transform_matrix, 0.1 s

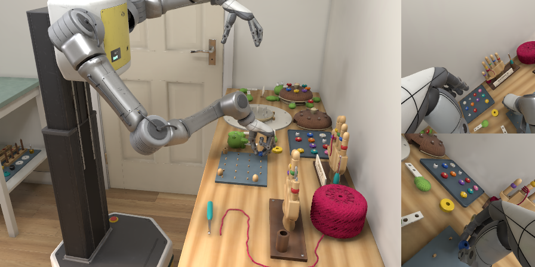R 660 8 47, 0 -1 -100, 95 32 0, 12, tips 16 37 134, 26 66 135, 7 64 135, -11 46 61. L 556 87 439, 0 0 -100, -100 0 0, 104, tips 9 10 133, 25 -112 135, 6 -113 135, -11 -113 131. Base. Camera 720 -1289 731, -20 88 -43, 98 22 0
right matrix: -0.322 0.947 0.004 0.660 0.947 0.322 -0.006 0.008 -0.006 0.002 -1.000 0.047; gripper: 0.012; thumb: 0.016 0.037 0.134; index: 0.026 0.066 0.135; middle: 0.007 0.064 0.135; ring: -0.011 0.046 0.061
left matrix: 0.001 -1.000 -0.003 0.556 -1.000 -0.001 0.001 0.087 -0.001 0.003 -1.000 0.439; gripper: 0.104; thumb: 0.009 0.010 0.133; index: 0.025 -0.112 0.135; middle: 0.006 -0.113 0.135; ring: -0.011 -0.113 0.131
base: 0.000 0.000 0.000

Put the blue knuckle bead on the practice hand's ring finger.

right matrix: -0.322 0.947 0.002 0.663 0.947 0.322 -0.006 -0.007 -0.007 0.000 -1.000 0.088; gripper: 0.000; thumb: 0.017 0.049 0.130; index: 0.025 0.059 0.133; middle: 0.007 0.059 0.133; ring: -0.011 0.045 0.061
left matrix: 0.001 -1.000 -0.003 0.556 -1.000 -0.001 0.002 0.086 -0.002 0.003 -1.000 0.440
